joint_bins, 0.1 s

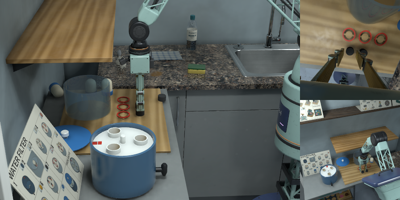R joints 1 43 106 0 31 0, 784 -10 59, -1 0 -100, 0 -100 0, 54. Torso joints 216. Camera 837 1749 946, -5 -89 -45, -100 5 0

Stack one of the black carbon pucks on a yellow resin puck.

128 130 128 128 126 128 78 128
